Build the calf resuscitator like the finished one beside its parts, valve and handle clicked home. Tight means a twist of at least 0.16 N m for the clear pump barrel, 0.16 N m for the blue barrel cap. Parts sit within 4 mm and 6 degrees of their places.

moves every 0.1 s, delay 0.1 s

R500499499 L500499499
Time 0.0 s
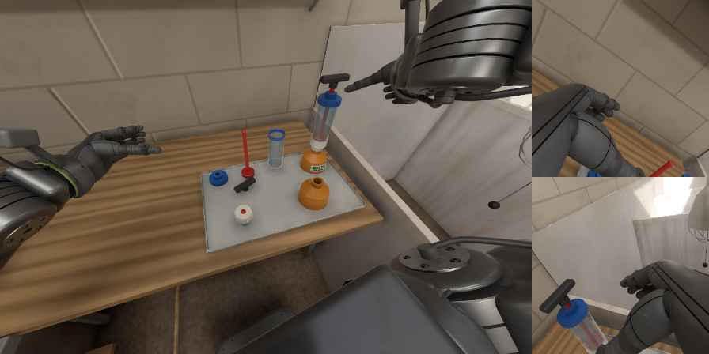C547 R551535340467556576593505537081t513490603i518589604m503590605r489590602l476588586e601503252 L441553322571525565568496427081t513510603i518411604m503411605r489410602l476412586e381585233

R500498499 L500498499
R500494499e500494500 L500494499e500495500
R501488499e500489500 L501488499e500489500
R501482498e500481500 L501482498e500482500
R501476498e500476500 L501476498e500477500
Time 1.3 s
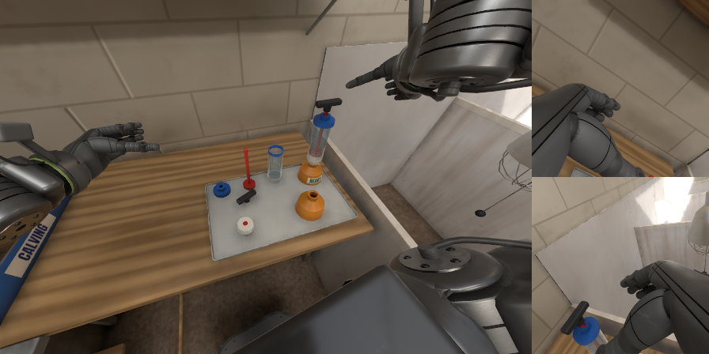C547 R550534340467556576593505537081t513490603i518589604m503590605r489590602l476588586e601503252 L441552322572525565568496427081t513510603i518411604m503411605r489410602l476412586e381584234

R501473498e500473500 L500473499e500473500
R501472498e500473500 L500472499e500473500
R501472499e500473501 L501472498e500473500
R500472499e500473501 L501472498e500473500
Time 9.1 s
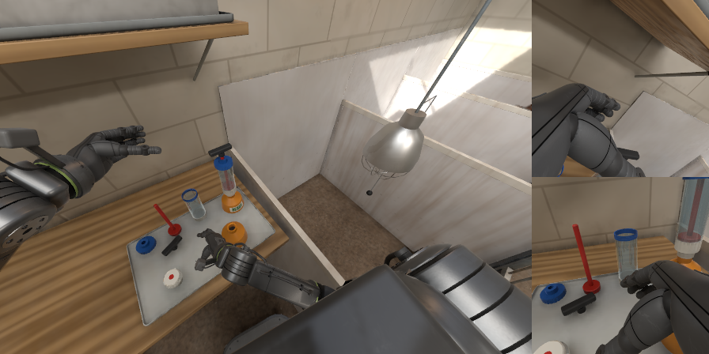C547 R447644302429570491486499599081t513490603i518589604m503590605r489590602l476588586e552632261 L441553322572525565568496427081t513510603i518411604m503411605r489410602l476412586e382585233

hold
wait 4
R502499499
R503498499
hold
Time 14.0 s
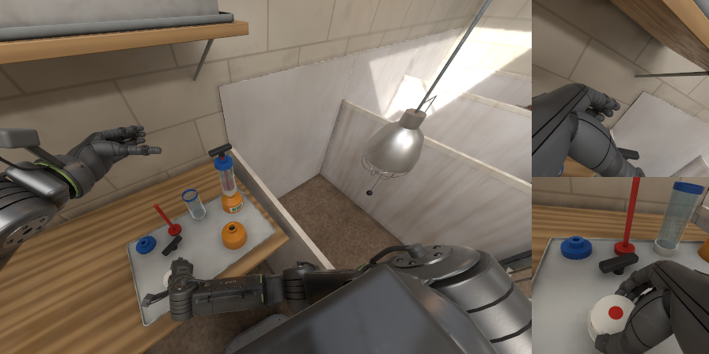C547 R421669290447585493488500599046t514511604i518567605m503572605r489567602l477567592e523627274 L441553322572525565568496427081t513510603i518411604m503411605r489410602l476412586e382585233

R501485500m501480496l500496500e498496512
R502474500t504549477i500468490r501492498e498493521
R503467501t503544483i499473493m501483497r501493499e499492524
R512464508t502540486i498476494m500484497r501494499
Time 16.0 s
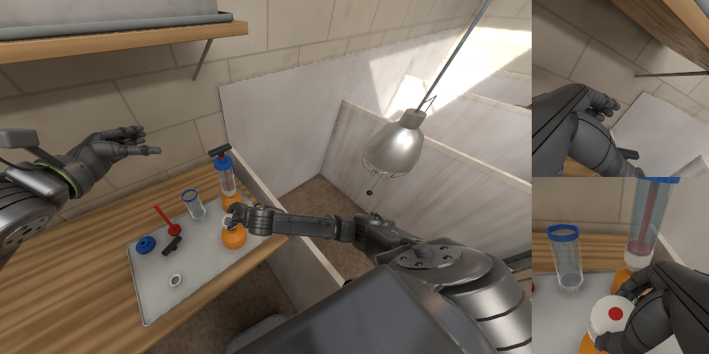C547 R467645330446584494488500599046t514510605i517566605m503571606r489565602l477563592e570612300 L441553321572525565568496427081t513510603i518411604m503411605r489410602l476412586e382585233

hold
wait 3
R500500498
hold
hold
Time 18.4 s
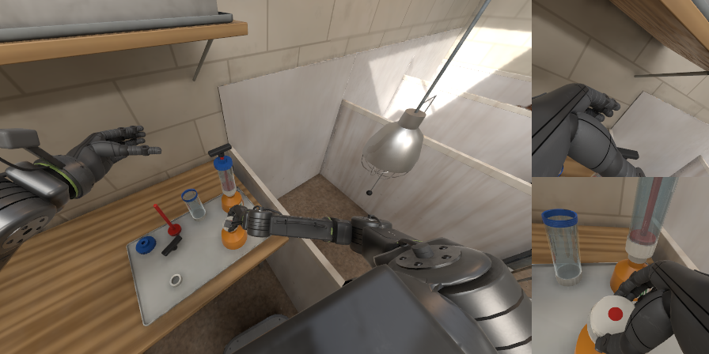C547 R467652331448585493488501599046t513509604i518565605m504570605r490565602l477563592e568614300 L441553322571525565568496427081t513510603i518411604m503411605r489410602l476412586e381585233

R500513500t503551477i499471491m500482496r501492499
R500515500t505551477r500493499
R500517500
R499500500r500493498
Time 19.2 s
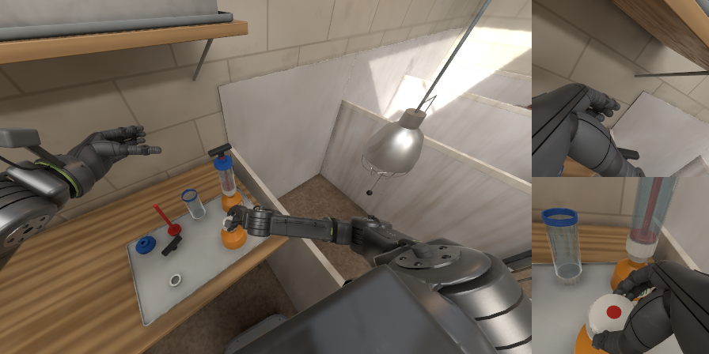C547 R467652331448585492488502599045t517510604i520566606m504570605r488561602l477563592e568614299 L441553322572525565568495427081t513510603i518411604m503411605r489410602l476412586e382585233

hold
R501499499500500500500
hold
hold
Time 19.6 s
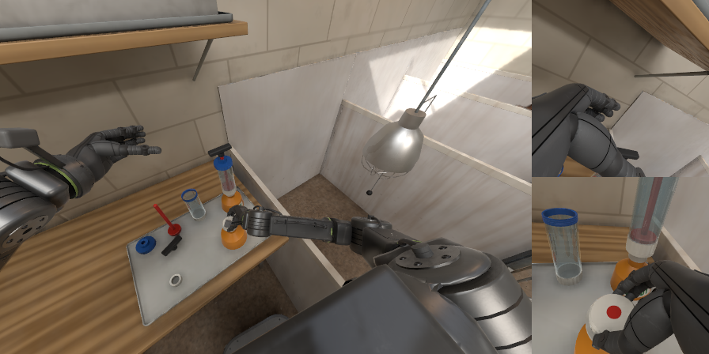C547 R467652331448585492488502599045t517510604i520566606m504570605r488562602l477563592e568614299 L441553322571525565568496427081t513510603i518411604m503411605r489410602l476412586e381585233

hold
R501500499501501500500t501539488i497479495m500488498r501496499 L499510503498503505500t500498501i500502501m500503500r500503500l500502501
R501501499501503499500t500512499i499494500m500496500r500499500 L496523510496506511500t500488503i500506502
R500501499501504499500t500499500i501500500m500501500r500501500l500501500 L492540518494511519500t500499501i500502501m500502500l500501500
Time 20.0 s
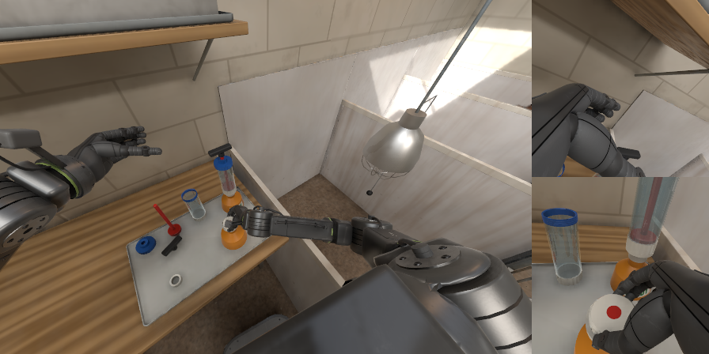C547 R467652331448585493489501599046t517509605i519566606m504571606r488562602l477563592e568614299 L441556323572530563566497425081t513507604i518413605m503413605r490412602l476414587e381585232

R500501499500504499500t500499500i501501500m500501500r500501500l500502500 L488552525492514525500t500501500
R500501499500504500500t500499500i500502500m500502500r500502500l500503500 L486562529490516530500l500501501
Rt500499500i500503500m500503500r500503500l500503500 L486566531489517532500
R500501499500503503500t499495499i500506500m500506500r500508500l500508500 L487569532489518533500
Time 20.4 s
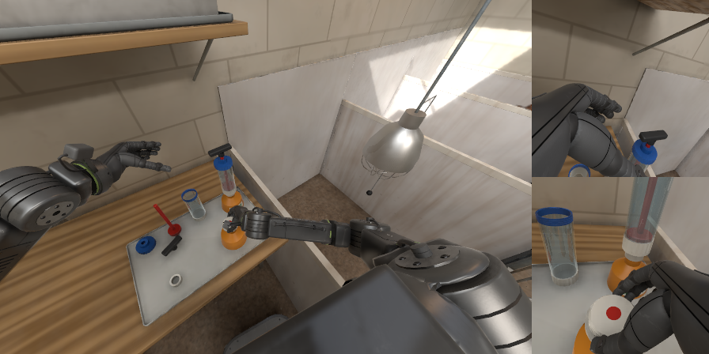C547 R467652331448585495493501600051t517506605i520568606m504572606r488563602l477565592e567615298 L437573330569553549554507416081t513507604i518415605m503413605r489413602l476414587e381584232

R500501499500502505500t498490499i499511500m500511500r501513500l500511500 L487569532489519534500l500499500
R500501499501502507500t496486499i498513500m500513500r501516500l500512498 L487570532489519534500e510495531
R501500499501502508500t497492500i498508500m500508500r501511500 L488570532489519534500e514496535
R501500499501502510500t498499500i498502499m500502499l500505498 L488570531489518534500e519498539
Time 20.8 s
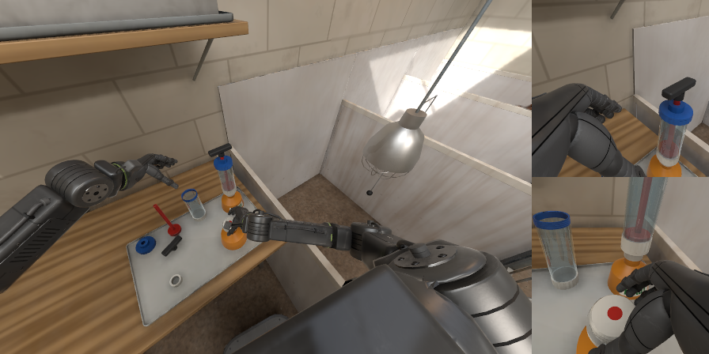C547 R467652331443582497495501600076t514495604i519581606m504585606r489579602l476579590e568616296 L432597340552581527531512405081t513508604i518414605m503413605r489413602l477415587e383582239

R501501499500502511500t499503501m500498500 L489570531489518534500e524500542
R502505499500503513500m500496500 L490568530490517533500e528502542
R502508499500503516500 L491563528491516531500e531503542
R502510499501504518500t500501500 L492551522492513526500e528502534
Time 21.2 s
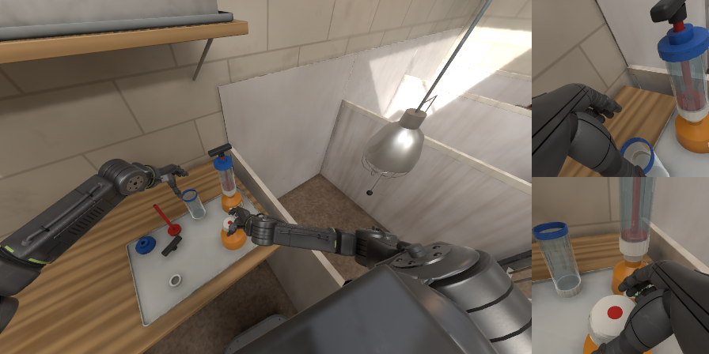C547 R467653331431573499499500600073t512496605i518581605m504583605r489582602l476582589e571618291 L427624352517598506504505400081t513508604i518414605m503413605r489413602l477415587e392582255

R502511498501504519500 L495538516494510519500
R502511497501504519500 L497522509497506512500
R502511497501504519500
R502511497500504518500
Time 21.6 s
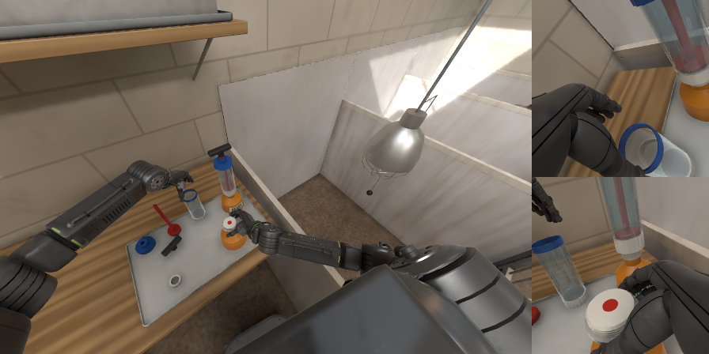C547 R466656331419558503503499600072t513497604i518581605m504582605r489582602l476582589e572621283 L424634356501600500495500400081t513508604i518414605m503413605r489413602l477415587e397583261

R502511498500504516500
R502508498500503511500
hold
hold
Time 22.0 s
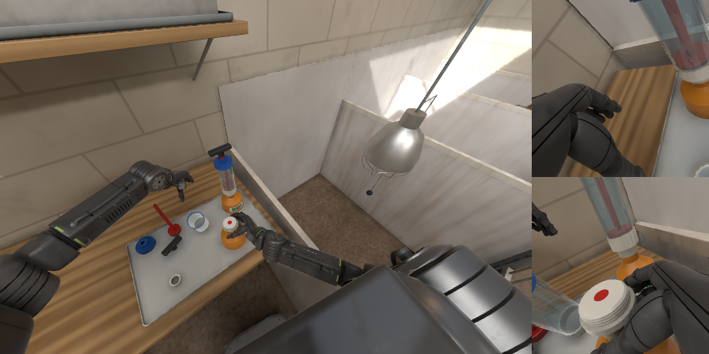C547 R467659331410544506506500600072t513497604i517581605m504582605r489582602l476582589e570626272 L424634356500600500494500400081t513508604i518414605m503413605r489413602l477415587e398583262

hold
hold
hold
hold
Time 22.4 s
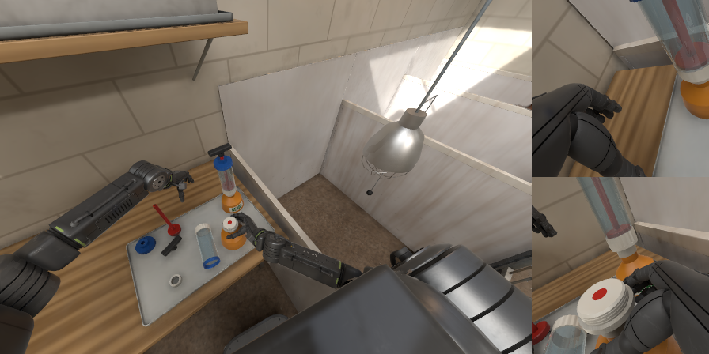C547 R467659331410543506507500600072t513497604i517581605m504582605r489582602l476582589e569627270 L424634356500600500494500400081t513508604i518414605m503413605r489413602l477415587e398583262

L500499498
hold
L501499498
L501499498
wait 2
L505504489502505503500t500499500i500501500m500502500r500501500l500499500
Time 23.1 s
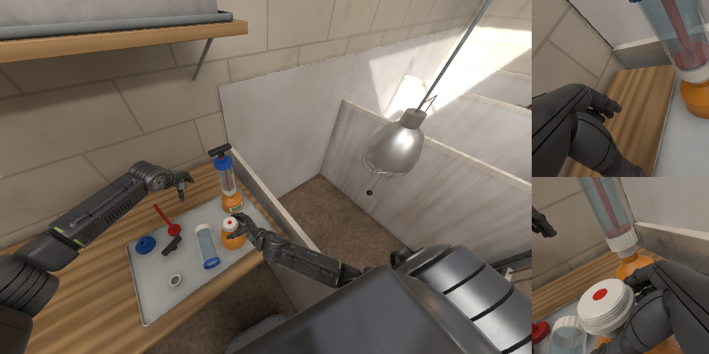C547 R467659331410543506507500600072t513497604i517581605m504582605r489582602l476582589e569627270 L424634356500600500494500400081t513508604i518414605m503413605r489413602l477415587e398583261

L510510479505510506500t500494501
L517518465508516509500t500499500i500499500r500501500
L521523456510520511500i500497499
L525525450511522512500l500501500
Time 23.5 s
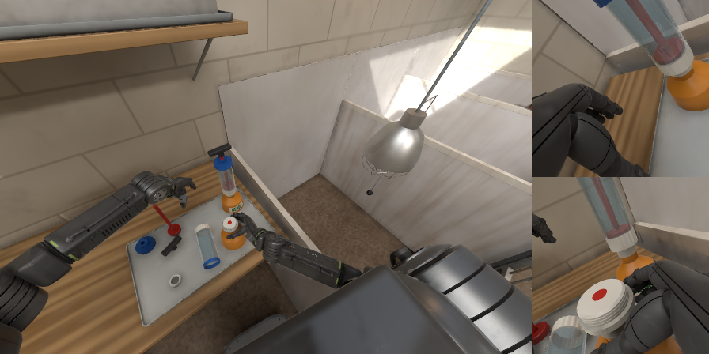C547 R467659331410543506507500600072t513497604i517581605m504582605r489582602l476582589e569627270 L428638349493600507482505402076t513505605i518417606m503415605r490414602l476414587e395585257

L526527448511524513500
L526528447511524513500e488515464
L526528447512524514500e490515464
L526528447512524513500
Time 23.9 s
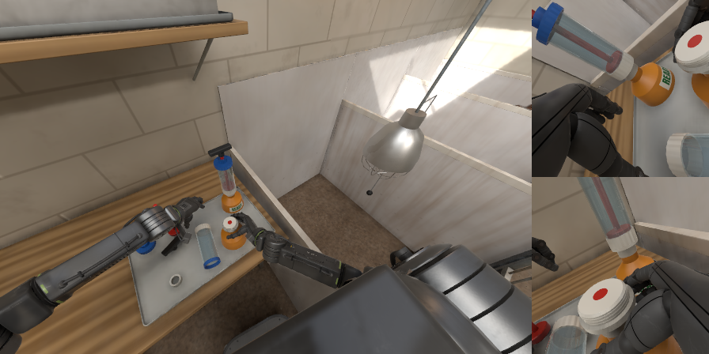C547 R467659331410543506507500600072t513497604i517581605m504582605r489582602l476582589e569627270 L436648331481595526452514413077t513506604i517418606m503415605r490414602l477416587e389593241

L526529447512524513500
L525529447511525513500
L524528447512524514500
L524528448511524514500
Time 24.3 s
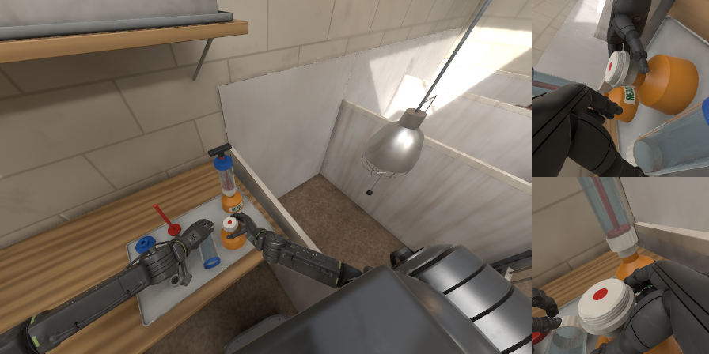C547 R467659331410543506507500600072t513497604i517581605m504582605r489582602l476582589e569627270 L444657314477586545428515433077t513506604i517418606m503415605r490414602l477416587e388598229

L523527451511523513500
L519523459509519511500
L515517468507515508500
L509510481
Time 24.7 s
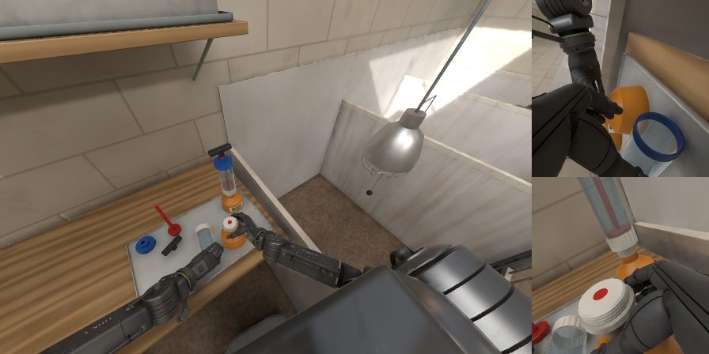C547 R467659331410543506507500600072t513497604i517581605m504582605r489582602l476582589e569627271 L450664302477578558414512451077t513506604i517418606m503415605r490414602l477416587e389602221

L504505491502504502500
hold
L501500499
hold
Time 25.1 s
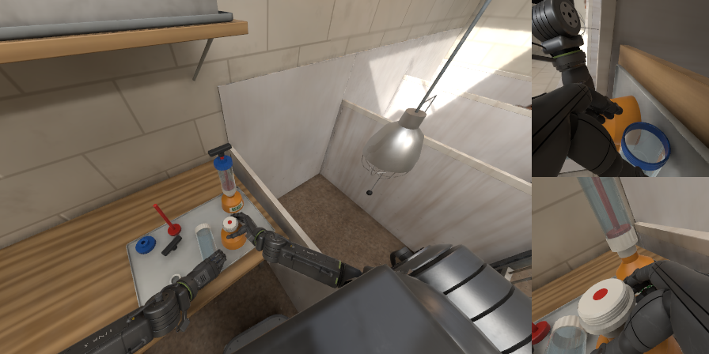C547 R467659331410543506507500600072t513497604i517581605m504582605r489582602l476582589e569627271 L452666298479576562411510456077t513506604i517418606m503415605r490414602l477416587e389604217

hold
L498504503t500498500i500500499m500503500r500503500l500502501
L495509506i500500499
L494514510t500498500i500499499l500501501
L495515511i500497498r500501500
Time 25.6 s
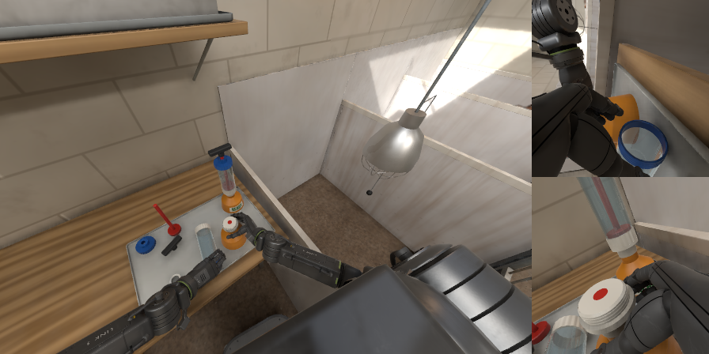C547 R467659331410543506507500600072t513497604i517581605m504582605r489582602l476582589e569627271 L451668300479576562411510456072t513504604i517421607m503417605r490417602l476417588e390604218

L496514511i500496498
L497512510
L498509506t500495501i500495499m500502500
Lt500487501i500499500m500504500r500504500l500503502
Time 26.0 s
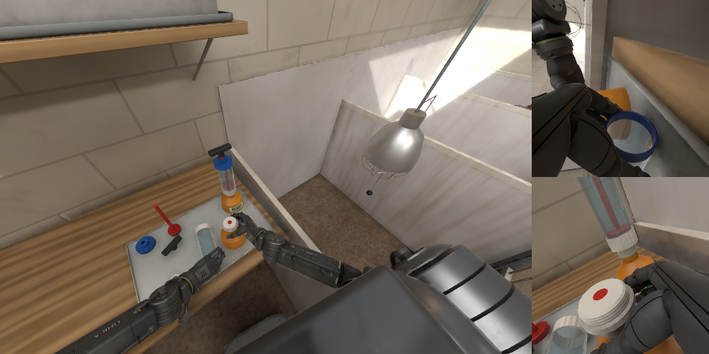C547 R467659331410543506507500600072t513497604i517581605m504582605r489582602l476582589e569627271 L450673303479576562411511456072t513503604i517420607m503418605r490417602l477417588e392606219

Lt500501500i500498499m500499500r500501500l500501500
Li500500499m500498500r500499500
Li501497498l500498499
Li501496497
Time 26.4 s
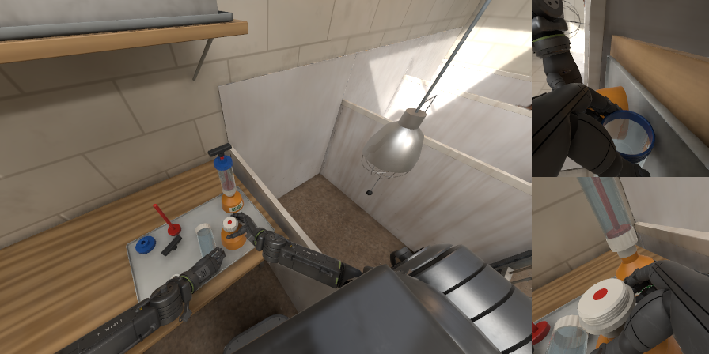C547 R467659331410543506507500600072t513497604i517581605m504582605r489582602l476582589e569627271 L449674304479576561411511456071t513502605i517420607m503418605r490418602l477420590e392607220

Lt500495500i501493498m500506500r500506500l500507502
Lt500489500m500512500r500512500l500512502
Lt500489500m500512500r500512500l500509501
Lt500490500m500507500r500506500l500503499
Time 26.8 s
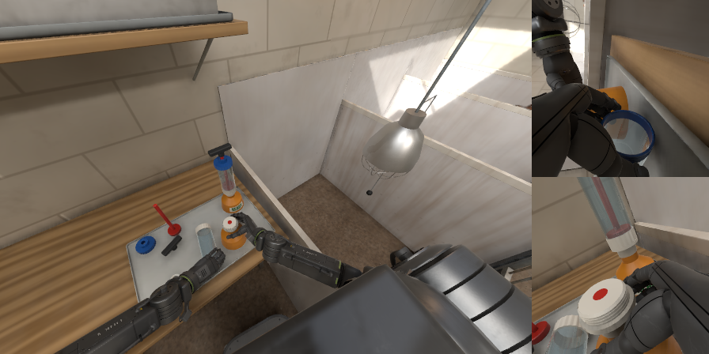C547 R467659331410543506507500600072t513497604i517581605m504582605r489582602l476582589e569627271 L449674304479576561411510456064t513496605i518413605m503426605r490426602l477430592e392607220

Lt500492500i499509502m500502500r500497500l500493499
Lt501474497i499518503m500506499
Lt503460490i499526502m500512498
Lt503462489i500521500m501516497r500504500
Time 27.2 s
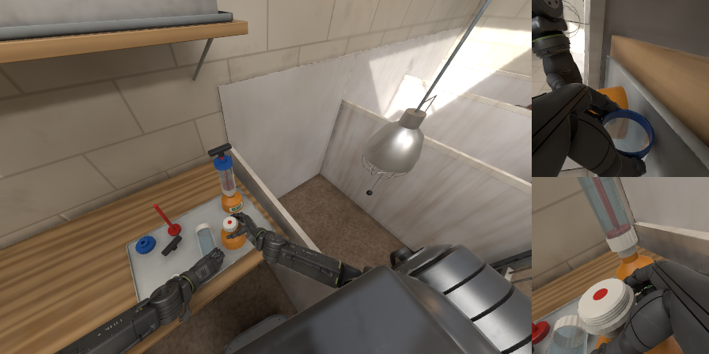C547 R467659331410543506507500600072t513497604i517581605m504582605r489582602l476582589e569627271 L449674304479576561411510456053t513490605i517423607m503424605r490426602l477424591e392607220

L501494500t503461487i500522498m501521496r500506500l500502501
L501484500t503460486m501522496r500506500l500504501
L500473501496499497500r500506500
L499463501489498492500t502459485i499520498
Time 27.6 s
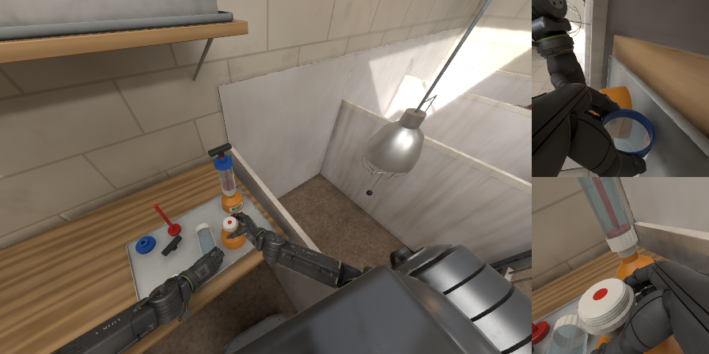C547 R467659331410543506507500600072t513497604i517581605m504582605r489582602l476582589e569627270 L449671304478576561411510456052t514489605i518425607m503425605r489428602l477427592e391606220

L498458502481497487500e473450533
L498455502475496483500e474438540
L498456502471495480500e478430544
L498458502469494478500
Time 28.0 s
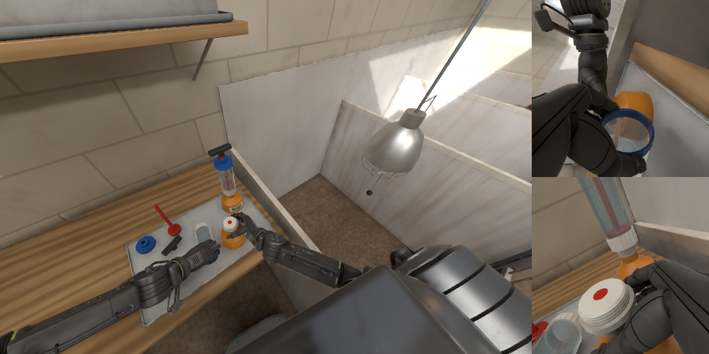C547 R467659331410543506507500600072t513497604i517581605m504582605r489582602l476582589e569627270 L449658304489590543414514450051t514489605i517425606m503425605r489429602l477428592e384592229

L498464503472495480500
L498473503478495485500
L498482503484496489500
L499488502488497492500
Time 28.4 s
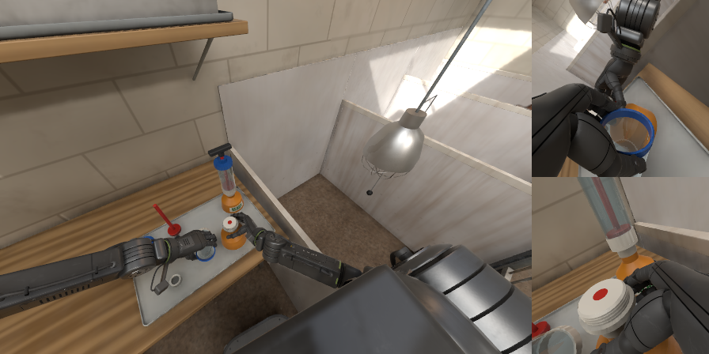C547 R467659331410543506507500600072t513497604i517581605m504582605r489582602l476582589e570627270 L449647304509599512421515441051t514489605i517425606m503425605r489429602l477428592e381565245

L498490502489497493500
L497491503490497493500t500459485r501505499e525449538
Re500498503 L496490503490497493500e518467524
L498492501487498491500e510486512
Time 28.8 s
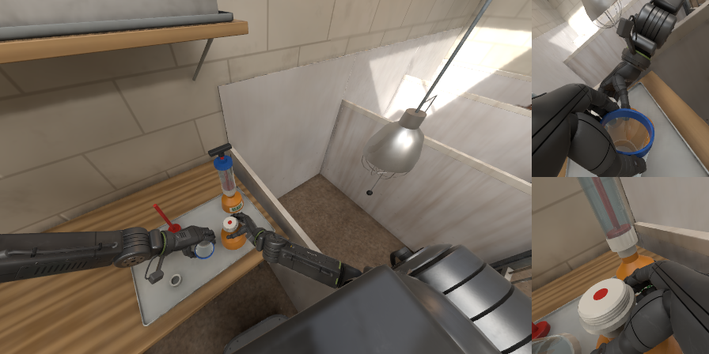C547 R467659331410543506507500600072t513497604i517581605m504582605r489582602l476582589e569627270 L449645305518598502424515437051t513489605i517425606m503425605r489429602l477428592e387549257

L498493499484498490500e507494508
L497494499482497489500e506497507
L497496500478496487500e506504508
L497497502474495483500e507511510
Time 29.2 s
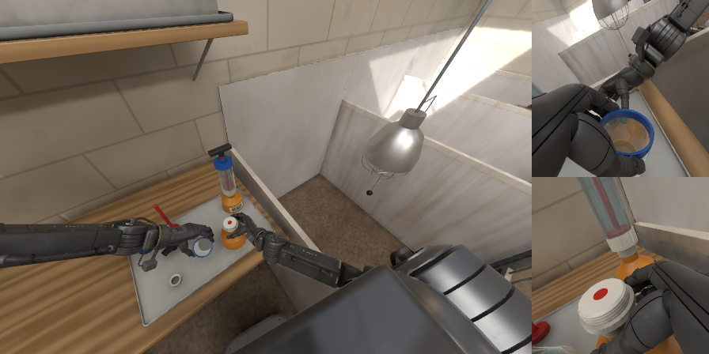C547 R467659331410543506507500600072t513497604i517581605m504582605r489582602l476582589e570627271 L449642305528595486427512433051t513490605i517426606m503425605r489429602l477428592e389547259

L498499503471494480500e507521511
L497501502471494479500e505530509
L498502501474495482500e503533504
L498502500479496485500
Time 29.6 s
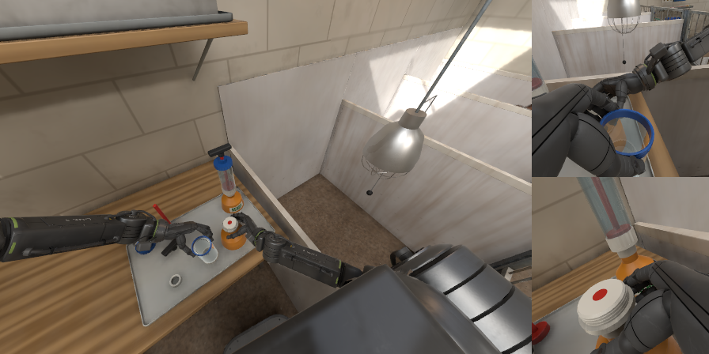C547 R467659331410543506507500600072t513497604i517581605m504582605r489582602l476582589e570626271 L448642305549577461433505426052t513490605i517426606m503425605r489429602l477428592e391553262

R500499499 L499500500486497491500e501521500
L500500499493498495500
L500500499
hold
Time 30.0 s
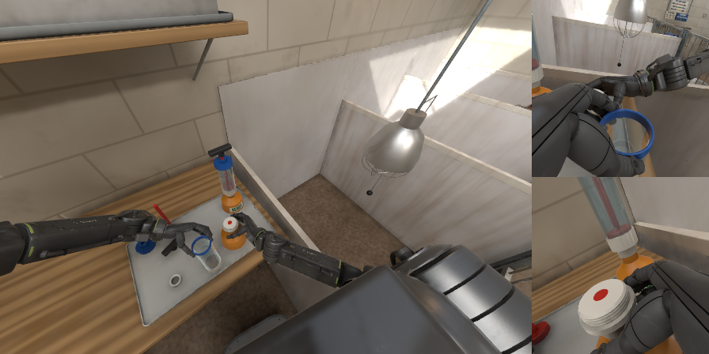C547 R467659331410543506507500600072t513497604i517581605m504582605r489582602l476582589e570627271 L448642305558565451436500423052t513490605i517426606m503425605r489429602l477428592e392561262

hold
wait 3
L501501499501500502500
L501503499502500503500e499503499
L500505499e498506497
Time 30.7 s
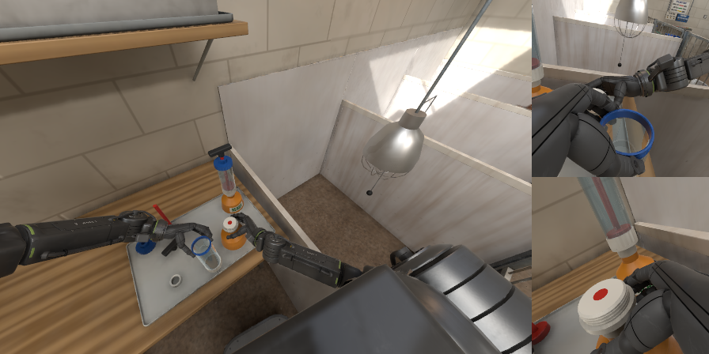C547 R467659331410543506507500600072t513497604i517581605m504582605r489582602l476582589e570627271 L448642305558565451436500423052t513490605i517426606m503425605r489429602l477428592e391561262

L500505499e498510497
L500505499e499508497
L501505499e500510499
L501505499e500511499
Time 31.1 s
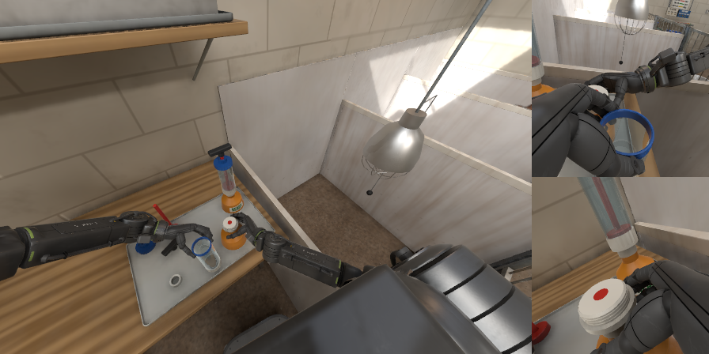C547 R467659331410543506507500600072t513497604i517581605m504582605r489582602l476582589e570627271 L448644305557567452436500423052t513490605i517426606m503425605r489429602l477428592e391564260

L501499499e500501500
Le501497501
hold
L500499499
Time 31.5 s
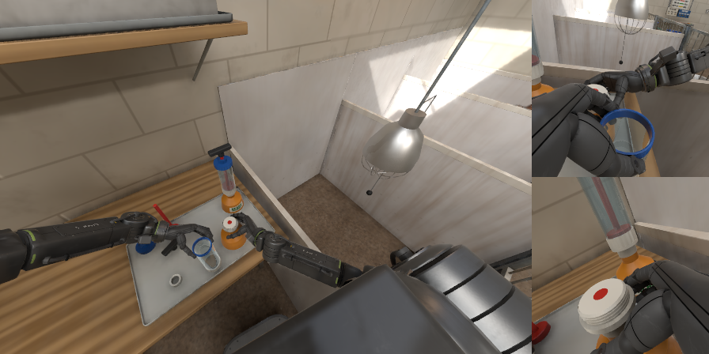C547 R467659331410543506507500600072t513497604i517581605m504582605r489582602l476582589e569627271 L448644305557567452436500423051t513490605i518426606m503425605r489429602l477428592e390564260

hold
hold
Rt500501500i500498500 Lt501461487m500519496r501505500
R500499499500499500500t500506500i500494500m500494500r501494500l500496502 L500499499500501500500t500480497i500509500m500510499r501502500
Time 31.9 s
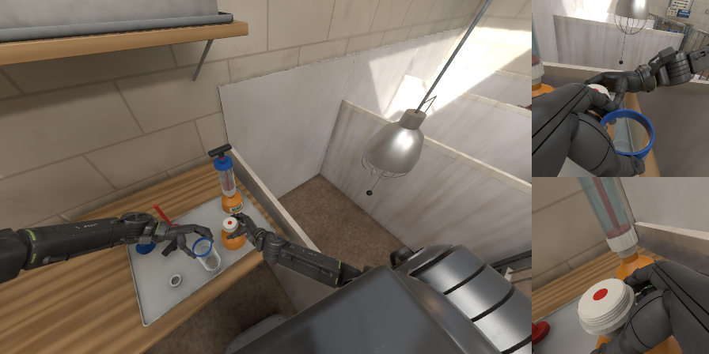C547 R467659331410543506507500600072t513497604i517581605m504582605r489582602l476582589e569627271 L448645305557567452436500423052t513490605i517426606m503425605r489429602l477428592e391564260

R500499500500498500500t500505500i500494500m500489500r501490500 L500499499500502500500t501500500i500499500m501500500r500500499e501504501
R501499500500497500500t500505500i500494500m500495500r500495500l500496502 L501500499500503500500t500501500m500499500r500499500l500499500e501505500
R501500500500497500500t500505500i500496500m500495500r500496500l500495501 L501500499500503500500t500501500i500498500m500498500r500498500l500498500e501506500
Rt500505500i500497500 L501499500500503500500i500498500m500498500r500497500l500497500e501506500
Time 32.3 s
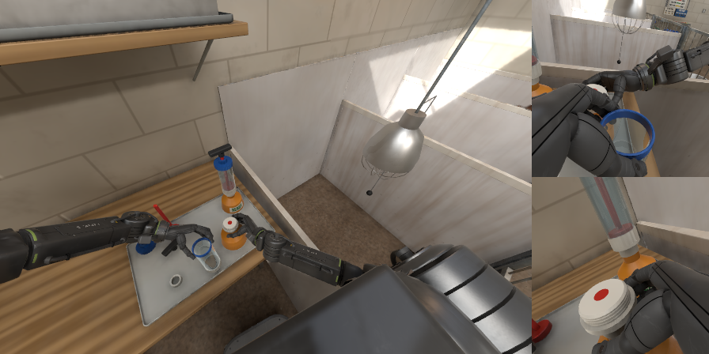C547 R467659331410543504504500600057t513504605i517573605m504574606r490574602l477576591e570626272 L448645305556567450434500425057t513493605i518424606m503423606r489428602l477426592e391565260

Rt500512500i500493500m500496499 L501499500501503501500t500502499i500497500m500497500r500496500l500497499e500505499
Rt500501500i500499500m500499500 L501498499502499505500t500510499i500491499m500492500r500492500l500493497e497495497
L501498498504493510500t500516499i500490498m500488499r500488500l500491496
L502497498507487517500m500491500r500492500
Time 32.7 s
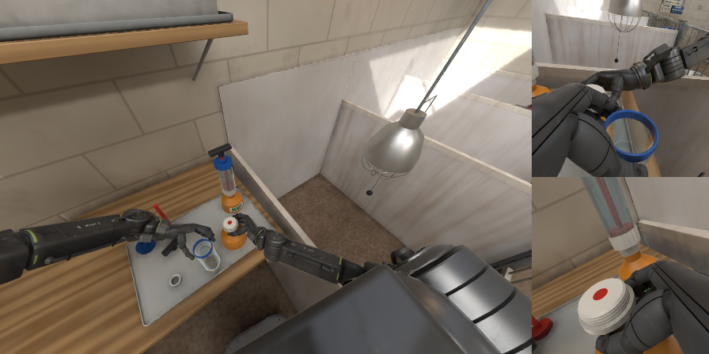C547 R467659331410543503503500600050t513508605i517570605m504571605r490572602l477574591e571626273 L448645305553570452434498425075t513502604i518415605m503415605r489419602l478422590e390564259

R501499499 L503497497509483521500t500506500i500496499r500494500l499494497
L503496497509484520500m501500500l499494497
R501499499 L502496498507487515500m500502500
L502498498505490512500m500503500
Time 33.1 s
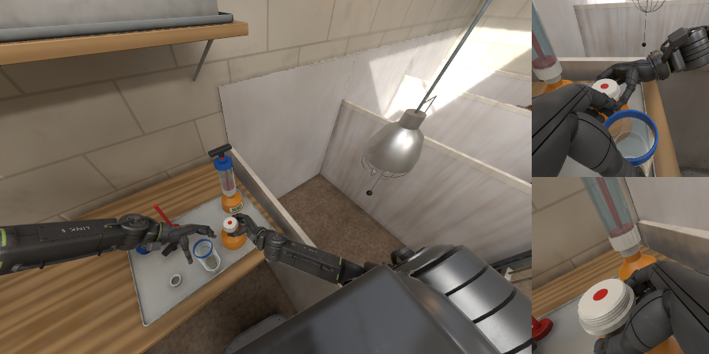C547 R467659331410543503503500600052t513507605i517571605m504571606r490572602l476574591e571626273 L448644305544583466448493415081t513508604i518411604m504411605r489413602l477418589e388555258

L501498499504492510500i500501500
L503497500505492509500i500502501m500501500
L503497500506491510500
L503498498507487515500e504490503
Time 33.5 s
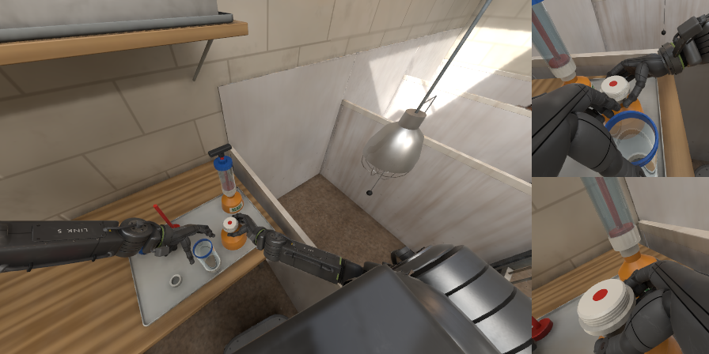C547 R467659331410543503503500600052t513507605i517571605m504571606r490572602l476574591e571626273 L449644305537590476458493409081t513508604i518412605m504413605r489413602l477416588e389549258

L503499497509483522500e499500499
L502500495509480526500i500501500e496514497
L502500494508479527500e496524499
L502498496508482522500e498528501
